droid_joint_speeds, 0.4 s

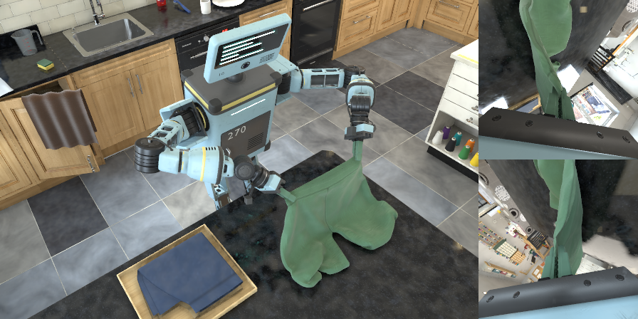R joints 133 48 -121 114 -95 28 -29, 520 -128 1183, 56 55 -62, -74 0 -67, 3. L joints 95 61 -74 112 -92 51 -52, 523 201 1185, 55 -56 -62, 74 -2 67, 3. Torso joints 511. Base. Camera 1164 -764 2229, -60 40 -69, 59 81 -4

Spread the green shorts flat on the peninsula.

[-0.13, 0.13, -0.05, 0.31, -0.43, 0.02, 0.40, 0.97, -0.13, 0.21, -0.14, 0.32, -0.11, -0.16, 0.16, 1.00, 0.000, 0.000, 0.000, 0.000]
